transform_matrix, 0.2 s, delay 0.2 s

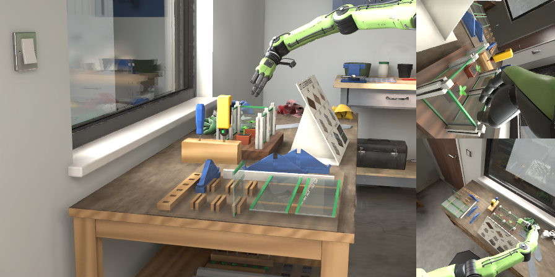R 357 -728 197, 35 -33 -87, 73 69 3, 15, tips 15 32 124, 24 62 125, 7 62 125, -10 40 66. Base. Camera 1804 981 451, -57 -80 -19, -81 58 0
matrix: -0.587 0.728 0.354 0.357 0.647 0.685 -0.335 -0.728 -0.486 0.032 -0.873 0.197; gripper: 0.015; thumb: 0.015 0.032 0.124; index: 0.024 0.062 0.125; middle: 0.007 0.062 0.125; ring: -0.010 0.040 0.066
base: 0.000 0.000 0.000

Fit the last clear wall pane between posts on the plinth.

matrix: -0.584 0.731 0.352 0.356 0.647 0.682 -0.341 -0.727 -0.489 0.029 -0.872 0.241; gripper: 0.016; middle: 0.007 0.063 0.125; ring: -0.010 0.040 0.065
